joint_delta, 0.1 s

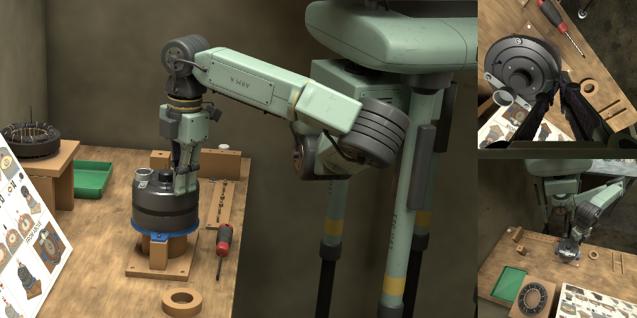R joints -81 114 61 125 54 98 104, 545 52 180, 0 0 -100, -40 92 0, 8. Torso joints 598. Base. Camera 954 1372 768, -34 -87 -36, -94 34 6

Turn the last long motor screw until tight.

R501497500501502501507493 B500500500
